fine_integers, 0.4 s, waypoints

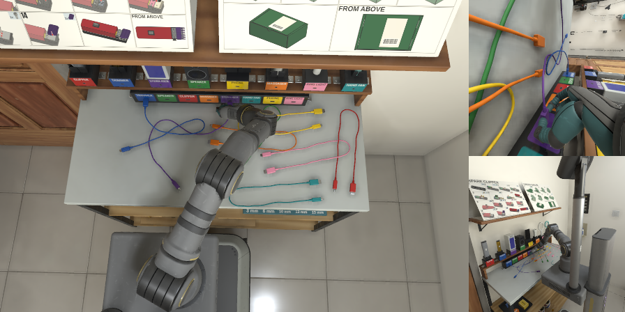R 604 -118 29, 70 1 -71, -3 100 -2, 6, tips 15 26 90, 15 51 91, 6 38 53. Base. Camera 90 -152 1145, 29 1 -96, 3 -100 0
60354,-11824,2930,-473,23642,-49,626,1520,2588,9008,1496,5121,9125,559,3827,5277,0,0,0

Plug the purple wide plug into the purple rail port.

60476,-11821,2904,-478,23641,-51,0,1601,4642,7820,1929,3220,7829,561,3825,5287,4,-1,1
